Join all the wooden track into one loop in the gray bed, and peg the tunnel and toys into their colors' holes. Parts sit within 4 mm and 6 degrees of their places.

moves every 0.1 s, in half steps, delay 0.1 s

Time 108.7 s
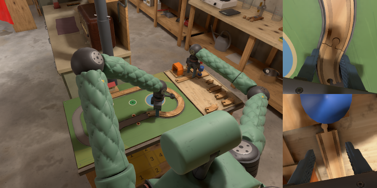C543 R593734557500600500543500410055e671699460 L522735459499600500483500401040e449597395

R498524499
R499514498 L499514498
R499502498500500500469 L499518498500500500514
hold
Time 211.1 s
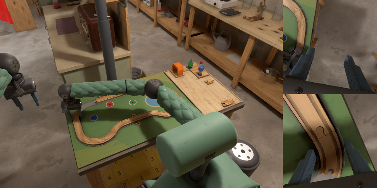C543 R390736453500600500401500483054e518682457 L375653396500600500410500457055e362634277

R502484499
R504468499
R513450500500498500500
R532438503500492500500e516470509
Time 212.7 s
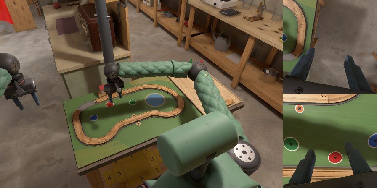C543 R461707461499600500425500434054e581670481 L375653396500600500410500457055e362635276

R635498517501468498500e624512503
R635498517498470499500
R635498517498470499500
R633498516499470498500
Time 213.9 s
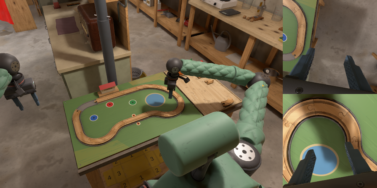C543 R545707472500600500484500401054e665678464 L375653396500600500410500457055e362635276

R631498516501470498500
R631498516501470498500e600504417
R630498518500470500500e593498411
R634498519500470500500
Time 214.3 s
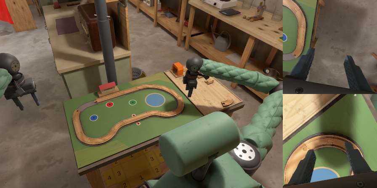C543 R574707475500600500506500400054e690680446 L375653396500600500410500457055e362635276

R631500516501470498500
R631504516501470498500
R633514516500470500500
R635528517500470500500
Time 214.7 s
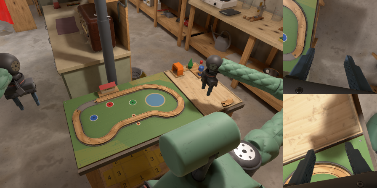C543 R602708479500600500528500404054e709680424 L376653396500600500410500457055e362635276

R631542516501470498500
R627550516501470498500
R625554516501470498500e538500415 Le500496506
R611554512500474500500e530502427
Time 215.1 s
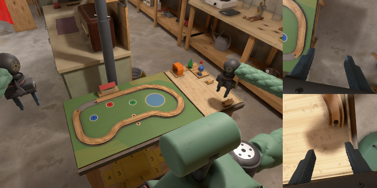C543 R630718483500600500548500413054e721680401 L376653396500600500410500457055e362635277

R587552509500480500500
R553546505501488498500
R524538503502494499500
R506524500
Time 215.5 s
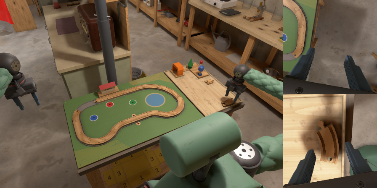C543 R646729484500600499559500419054e726679388 L376653396500600500410500457055e362635277

R501510498
R499502498
hold
hold
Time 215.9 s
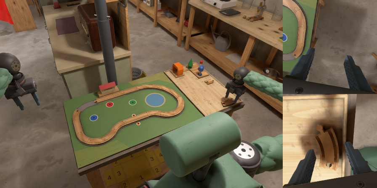C543 R646732485500600500560500420054e726679387 L376653397500600500410500457055e362635277

hold
hold
hold
R496496499
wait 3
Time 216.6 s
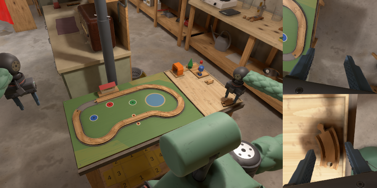C543 R646732485500600500560500420054e726679387 L376653397500600500410500457055e362635277

R499506498
R498516499500502500500
R498522501
R500520500
R501512498
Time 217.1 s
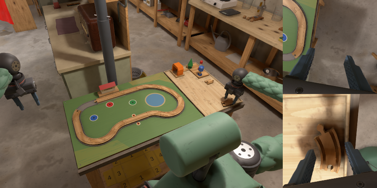C543 R646735485500600500559500419054e726679388 L376653397500600500410500457055e362635277

R501502498500500500471
hold
hold
hold
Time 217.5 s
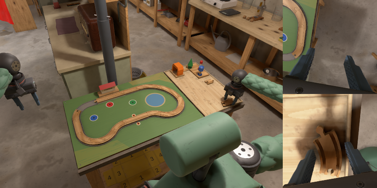C543 R646737485500600500559500419054e726679388 L376653397500600500410500457055e362635277

hold
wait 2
R499492498
R499484498
R497468497500502500500
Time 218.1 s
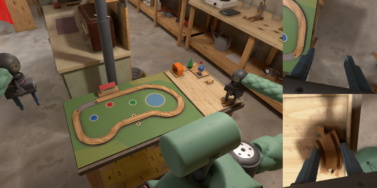C543 R646737485500600500559500419039e726679388 L376653397500600500410500457055e362635277

R492452498500504500500
R471440498500510500500
R445434494500516500500
R412432493500526500500
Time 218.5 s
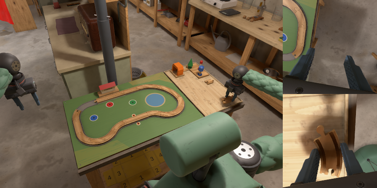C543 R643729485500600500556500417039e726679390 L376653396500600500410500457055e362635277

R390434492500534500500
R373434492500540500500
R369440491500542500500
R371456491500542500500
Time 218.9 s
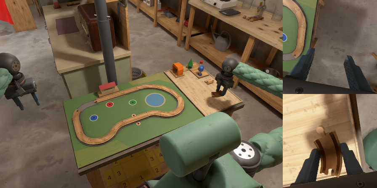C543 R621715484500600500535500406039e719680407 L376653397500600500410500457055e362635277

R367472490500542500500e426500616 Le500498506
R370486489499542502500
R370492489499544502500
R369498491499544502500
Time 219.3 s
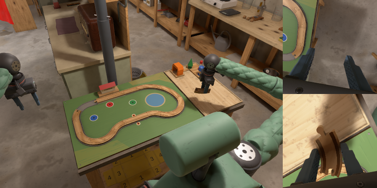C543 R593708483500600500504500400039e704680430 L376653397500600500410500457055e362635277

R369498491500542500500
R369498491500542500500e395496596
R369498491500542500500e386492591
R371496491501542502500e386494581
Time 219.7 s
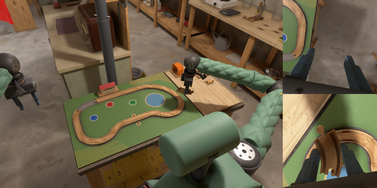C543 R565709481501600500473500404039e684680451 L375653397500600500410500457055e362635276

R369498491501544502500e379496577
R371494491500542500500
R373498492500542500500
R373500492501542502500
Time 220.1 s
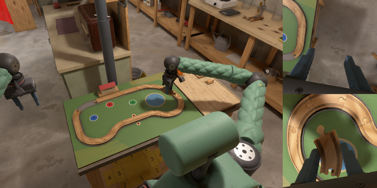C543 R536708480501600500444500417039e659678468 L375653396500600500410500457055e362635276

R369498491501544502500e371494548
R373496492499542502500e370486539
R371496491499542502500
R373498492502542501500
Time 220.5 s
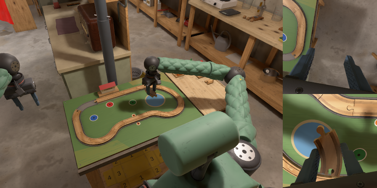C543 R508709479500600499421500439039e632676478 L375653396500600500410500457055e362635276

R373496492502542501500
R373496492501542502500
R375496492501542502500e372492504
R371496491499542502500e363486497
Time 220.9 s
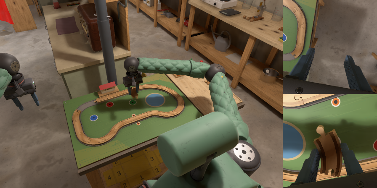C543 R480709477501600500406500466039e605674482 L375653396500600500410500457055e362635276

R371496491500542500500
R369496493502544501500
R371498493501544502500
R373496494501542502500
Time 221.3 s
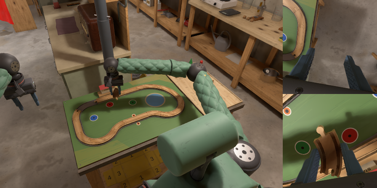C543 R452709476501600499400501497039e577671481 L375653396500600500410500457055e362635276

R373496494501542502500e363496462
R373498494501542502500e364494454
R371504493501542502500e360498444
R379518494502540501500e366508438
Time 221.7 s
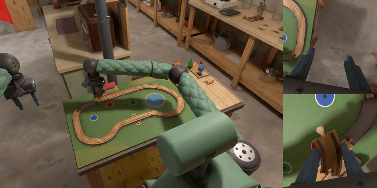C543 R424709474501600499404501528039e549669474 L375653396500600500410500457055e362634276

R385528495502540501500e368518432
R409540496501532502500e392526441
R436550498501522502500e422532452
R470552502501512502500e452534471
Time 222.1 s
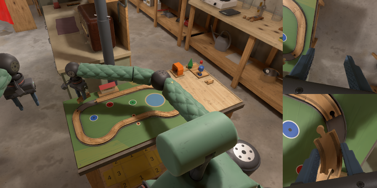C543 R399715473501600499416501553039e525671462 L375653396500600500410500457055e362634276

R491552502
R501546502
R502538501
R502524499
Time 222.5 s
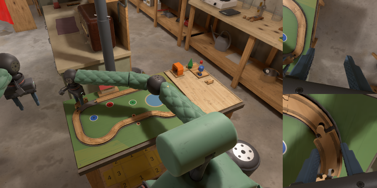C543 R394727473500600500418500558039e521677460 L375653396500600500410500457055e362634276

R502512499
hold
R502498499
hold
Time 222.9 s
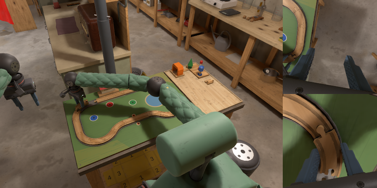C543 R394731473500600500418500558039e521679460 L375653396500600500410500457055e362634276

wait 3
R504496499
R506496500
R506496500
hold
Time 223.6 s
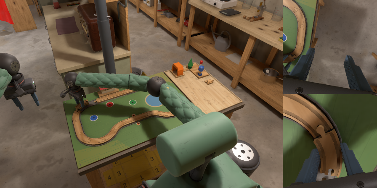C543 R395731473500600500418500558039e521680460 L375653396500600500410500457055e362634276

hold
R505498497
R505502497502500501500
R504504499
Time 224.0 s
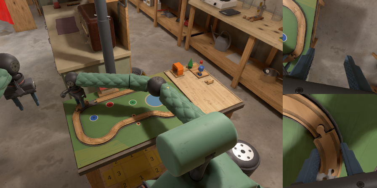C543 R395731473500600500418500558039e522680460 L375653396500600500410500457055e362634276

R504506499
R502508499
R502510499
R502508499
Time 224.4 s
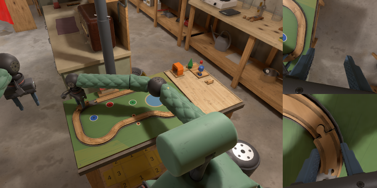C543 R395733473500600500418500558039e522681460 L375653396500600500410500457055e362634276

hold
hold
hold
R501494496
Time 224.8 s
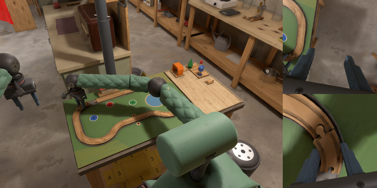C543 R395734473500600500418500558039e522681460 L375653396500600500410500457055e362634276

R501486496
R502480499505500497500
R504480499510500495500
R503486497512500493500
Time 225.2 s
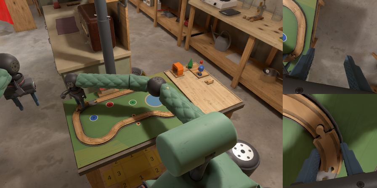C543 R395732473501600503418500558039e522680460 L375653396500600500410500457055e362634276

R503490497512500493500e475488480
R502496499e478492483
Re483500487
R502498501
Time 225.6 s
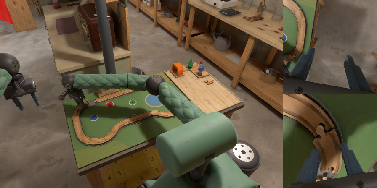C543 R395731473505599509418499558039e520676459 L375653396500600500410500457055e362634276

hold
hold
hold
R504500499502502499500
R504502499504502499500
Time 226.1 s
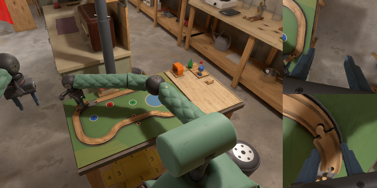C543 R395731473505599509418499558039e519676458 L375653396500600500410500457055e362635276

R502504499504500499500
R502506499
R502510499
R502510499
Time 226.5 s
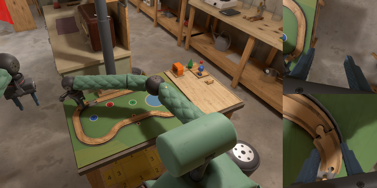C543 R395733473506599512419498558039e519676458 L375653396500600500410500457055e362635276

hold
R502498499
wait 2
R502502499
R502506499
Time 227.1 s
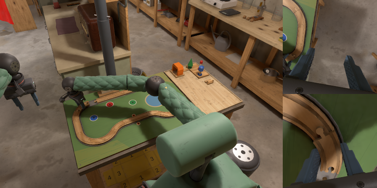C543 R395734473506599512419498558039e519677458 L375653396500600500410500457055e362635276

R502506499
R502502499500500500515
hold
hold
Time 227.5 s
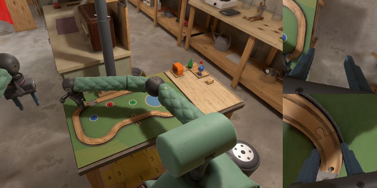C543 R395736473506599511419498558039e519678458 L375653396500600500410500457055e362635277

hold
hold
R502492499
R502484499
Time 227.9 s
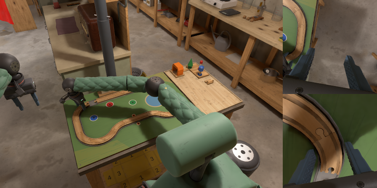C543 R395736473506599511419498558054e519678458 L375653396500600500410500457055e362635277

R504468499
R512452501
R531440507499502502500
R554432516
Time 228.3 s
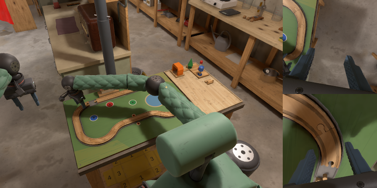C543 R396730473506599511419498558054e520676459 L375653396500600500410500457055e362635277

R584430525499504502500e563470540
R606434529499506502500e588468547
R621434536498508501500
R625444535498508501500
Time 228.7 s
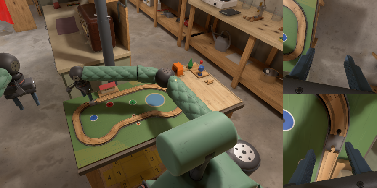C543 R412716478505599512421497561054e537668468 L375653397500600500410500457055e362634277

R627454537498510501500e609490540
R631472537498510501500e612496537
R627488535498508499500e610508530
R627496537498508499500e605514525
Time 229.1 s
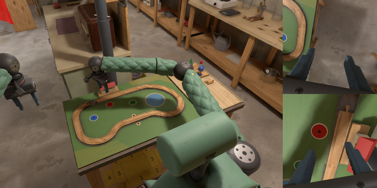C543 R439707485504599510425496566054e563665477 L375653396500600500410500457055e362634276

R629498538498508499500e609514520
R630498538498508501500e614516515
R629498536498508501500e610518509
R627498535498508501500e610516503
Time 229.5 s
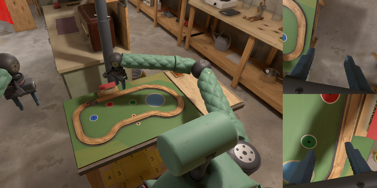C543 R466707493503600509429496570054e590666482 L375653396500600500410500457055e362635276

R627498535498508501500e611514497
R627498537498508499500e609516492
R629496538498508499500e606514487
R629496538498508501500e603510482
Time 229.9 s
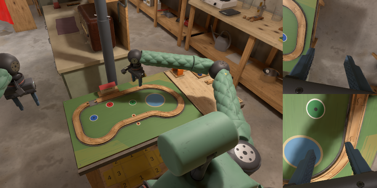C543 R492707501503600507433496574054e615668481 L375653396500600500410500457055e362635276

R625498535498508501500
R629498536498508499500
R625498535498508499500
R629498538498508501500e591508466
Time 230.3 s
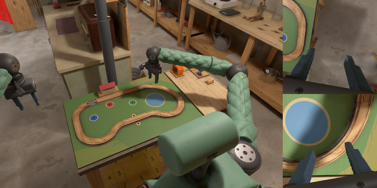C543 R519707509502600506437497578054e640671476 L375653396500600500410500457055e362635276

R629498538498508501500
R625496537498508501500
R627498537498508501500
R625498535498508499500e573508459
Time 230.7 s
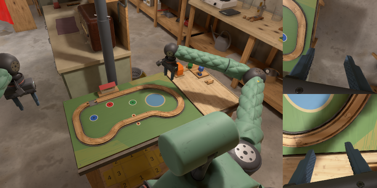C543 R547707517502600504442498581054e661673466 L375653396500600500410500457055e362635276

R629498536500508500500e572504454
R627498535500508500500e565508457
R627506535498508501500e558514459
R625516537498508501500e551512461
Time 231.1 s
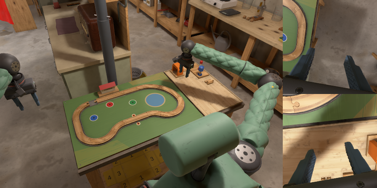C543 R574707524501600503447498585054e678675456 L375653396500600500410500457055e362635276

R629532538498510499500e552516457
R627542537500510500500
R621548534500508500500
R620552533498506499500
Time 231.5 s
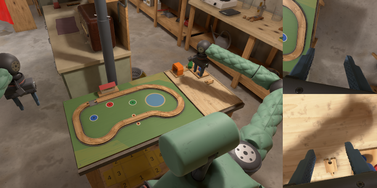C543 R600714532500600501453499588054e691678445 L376653396500600500410500457055e362635276

R604554529498506499500
R579552523500506500500
R550546515
R524538505
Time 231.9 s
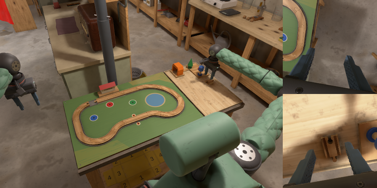C543 R623726539500600500457500590054e698681438 L376653397500600500410500457055e362635276

R506522500500500500500e496502505
R501510498e496498507
Re493498508
hold
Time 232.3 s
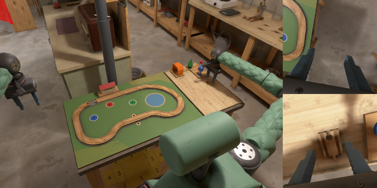C543 R626732540500600500457500590054e699682436 L376652397500600500410500457055e362635276

hold
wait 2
R497496497
R495496496
hold
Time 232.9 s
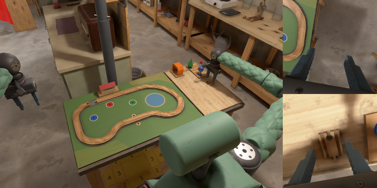C543 R626732540500600500457500590054e699682437 L376653397500600500410500457055e362635276

hold
hold
R500508500
R499520502
R499526502
